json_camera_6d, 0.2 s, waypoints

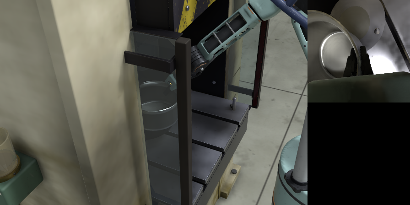R 46 -30 1467, -43 52 73, 70 -31 64, 8. Camera 1011, -7 -80 -59
{"arm": {"position": [0.046, -0.030, 1.467], "rotation": [-0.565, -0.792, 0.232, 0.703, -0.314, 0.639], "gripper": 0.008}}

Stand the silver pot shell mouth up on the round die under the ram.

{"arm": {"position": [0.034, -0.083, 1.537], "rotation": [-0.465, -0.836, 0.291, 0.783, -0.235, 0.575], "gripper": 0.000}}
